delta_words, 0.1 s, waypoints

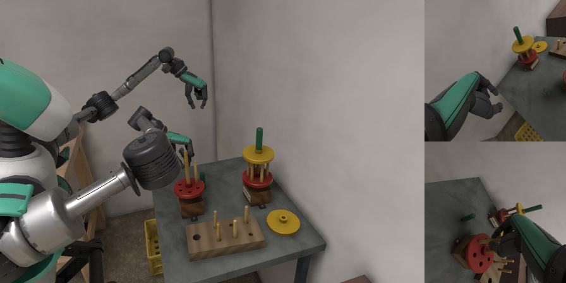R -116 514 780, 20 94 -27, 87 -5 49, 0, tips 15 36 124, 16 58 125, 7 43 69, -10 41 63, -21 39 57. L -73 381 993, 0 100 0, -100 0 8, 9, tips 15 -29 124, 16 -64 126, 7 -43 74, -10 -40 66, -21 -39 60. Base. Camera 687, -2 48 88, 100 4 0

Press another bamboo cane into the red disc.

R right 2 down 10 away 1 tipaway 0t500503499i500499500m500500502r500500501l500500501 L right 1 down 1 away 1t500500500i499499500m500500500r500500500l500500500 B500499500
